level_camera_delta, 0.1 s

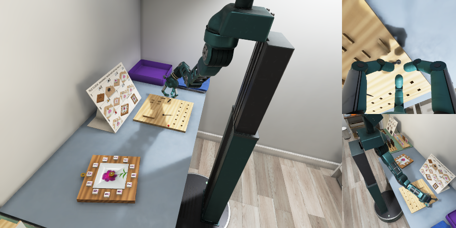R 70 808 1295, 1 100 0, 99 -1 14, 24, tips 0 -20 136, 17 10 136, -18 10 136. Base. Camera 857, 5 60 80, 100 -9 0

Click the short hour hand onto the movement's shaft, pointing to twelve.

R499516500500500501501t500500499i500500500m500500500 B500500500
